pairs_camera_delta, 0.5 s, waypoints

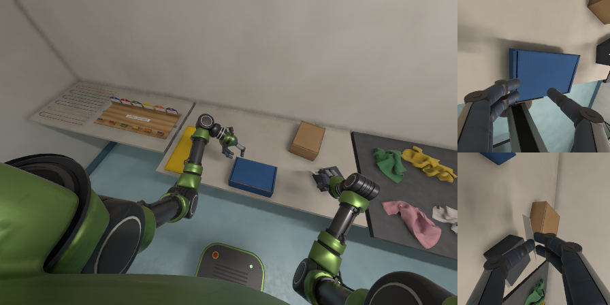R 454 106 796, 1 -35 94, 0 -94 -35, 0, tips 0 -5 144, 12 7 147, -12 7 146. L 40 12 858, 39 62 68, 87 -1 -48, 42, tips 0 30 145, 12 -29 146, -12 -29 147. Base. Head 15 55. Camera 1698, 0 -57 -82

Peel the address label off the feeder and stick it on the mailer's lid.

R: position x=-149 y=-18 z=+7 rotation rx=+0.2 ry=+7.3 rz=+10.7 thumb thumb_x=+0 thumb_y=+11 thumb_z=-5 index index_x=+0 index_y=-11 index_z=-5 middle middle_x=+0 middle_y=-8 middle_z=-4 | L: position x=+0 y=+0 z=+0 rotation rx=+0.0 ry=+0.0 rz=+0.0 grip=+1 thumb thumb_x=+0 thumb_y=+0 thumb_z=+0 index index_x=+0 index_y=+0 index_z=+0 middle middle_x=+0 middle_y=+0 middle_z=+0 | base forward=+0 left=+0 turn_left=+0.0 | head pan=+0.2 tilt=+0.1
